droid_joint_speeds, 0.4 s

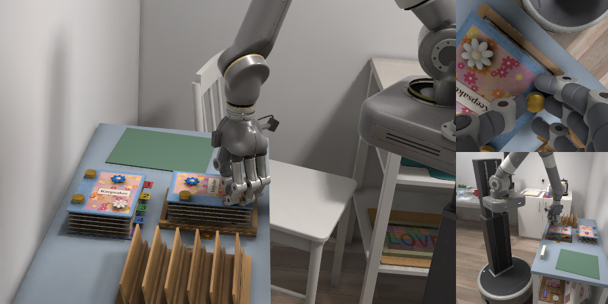R joints -24 36 26 125 -38 29 -95, 336 316 90, -4 1 -100, -95 31 4, 18, tips 0 -17 174, 30 11 175, 0 24 178, -30 10 175. Torso joints 830. Base. Camera -428 1441 866, 52 -73 -45, -79 -60 7

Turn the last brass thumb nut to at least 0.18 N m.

[-0.27, -0.09, -0.31, 0.07, 0.43, -0.20, 1.15, 0.98, 0.000, 0.000, 0.000, 0.000, 0.000, 0.000, 0.000, 0.000, 0.000, 0.000, 0.000, 0.000, 0.000, 0.000, 0.000, 0.000]
